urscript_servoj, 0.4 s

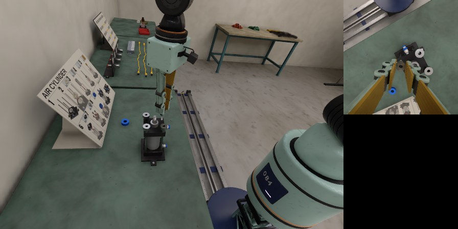R joints 22 23 124 0 34 -165, 578 -223 1064, 0 0 -100, 60 80 0, 24. Torso joints 157. Camera 661 254 1433, -19 -74 -64, -98 14 12
servoj([0.3843, 0.3948, 2.1560, -0.0055, 0.5905, -2.8826])
rq_move(220)
set_torso([0.157])

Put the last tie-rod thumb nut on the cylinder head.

servoj([0.3841, 0.4011, 2.1598, -0.0050, 0.5804, -2.9139])
rq_move(233)
